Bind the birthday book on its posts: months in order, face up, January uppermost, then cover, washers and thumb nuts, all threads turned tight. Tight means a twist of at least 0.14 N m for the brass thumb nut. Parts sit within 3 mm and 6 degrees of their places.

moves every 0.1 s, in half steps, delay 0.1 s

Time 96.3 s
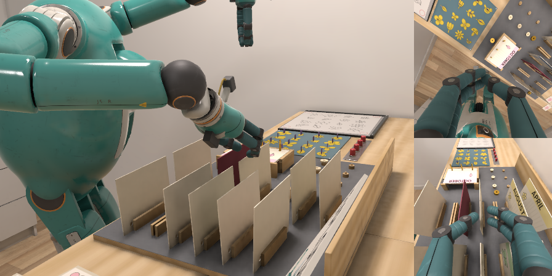C515 R515552439544561566585495448014t500484645i512515646m488515646e415510394 L526505536500600500504500400000t500505645i512497646m488497646e491467599

R500532500
R500534500
R498528501
R498522501t500503500i500496500m500497500
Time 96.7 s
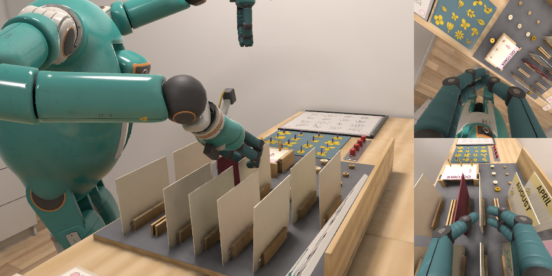C515 R515558439544561566585495448014t500484645i512515646m488515646e416514395 L526505536500600500504500400000t500505645i512497646m488497646e491467599

R500512500t500504500i500495500m500496500
R500504500
Rt500504500i500495500m500496500
Rt500504500i500495500m500496500
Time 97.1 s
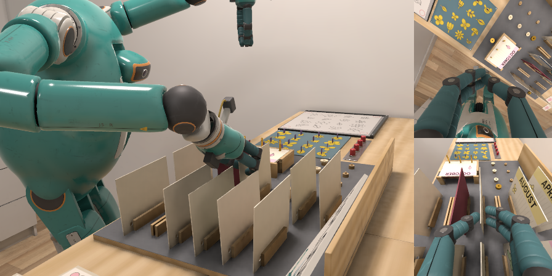C515 R515561439544561566585495448007t500487645i512511647m488512646e416516395 L526505536500600500504500400000t500505645i512497646m488497646e491467599

Rt500504500i500495500m500496500
Rt500504500i500495500m500496500
Rt500500501i500499500m500496501
Rt500502499i500497499m500499500
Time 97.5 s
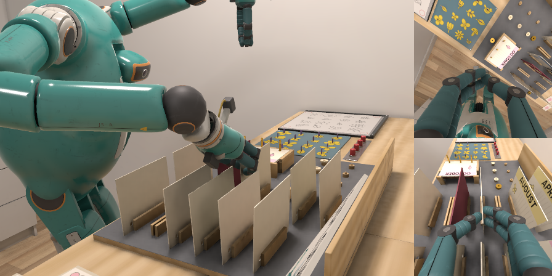C515 R515561439544561566585495448000t500491646i512507647m488507647e415516395 L526505536500600500504500400000t500505645i512497646m488497646e491467599

Rt500508496i500493496m500496497
Rt500513493i500490495m500492495
Rt500513493i500490495m500491495
R500496500i500490496
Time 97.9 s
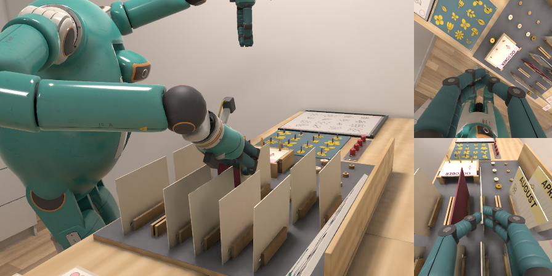C515 R515561439544561566585495448000t500492645i512506646m488506646e415516395 L526505536500600500504500400000t500505645i512497646m488497646e491467599

R500482500t500512494e503482497
R500466500i500490495
R500444500m500492497
R500426500
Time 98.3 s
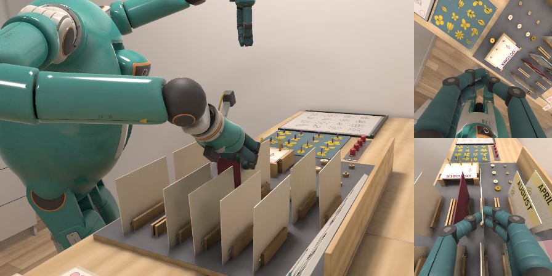C515 R515556439544561566585495448000t500492644i512506646m488506645e415510394 L526505536500600500504500400000t500505645i512497646m488497646e491467599

R502408499
R501400502501500502500
R503410507508504503500
R506426513516512502500e495484498
